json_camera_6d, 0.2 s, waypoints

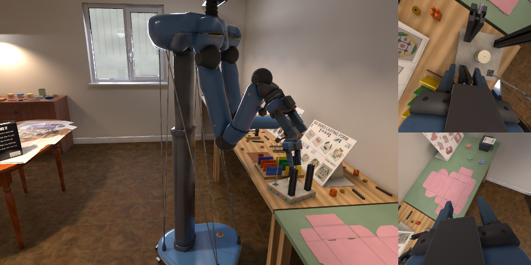R 328 -6 872, 46 84 -28, -75 21 -63, 60. L 508 167 1378, 14 99 0, -90 13 -43, 44. Base. Camera 1523, 1 -95 -31
{"right": {"position": [0.328, -0.006, 0.872], "rotation": [0.474, -0.498, -0.726, -0.749, 0.206, -0.630], "gripper": 0.060}, "left": {"position": [0.508, 0.167, 1.378], "rotation": [0.421, -0.060, -0.905, -0.896, 0.127, -0.425], "gripper": 0.044}, "base": [0.000, 0.000, 0.000]}

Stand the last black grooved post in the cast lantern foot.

{"right": {"position": [0.328, -0.005, 0.873], "rotation": [0.474, -0.498, -0.726, -0.749, 0.206, -0.630], "gripper": 0.060}, "left": {"position": [0.508, 0.122, 1.363], "rotation": [0.421, -0.062, -0.905, -0.896, 0.125, -0.426], "gripper": 0.044}, "base": [-0.001, 0.000, 0.000]}
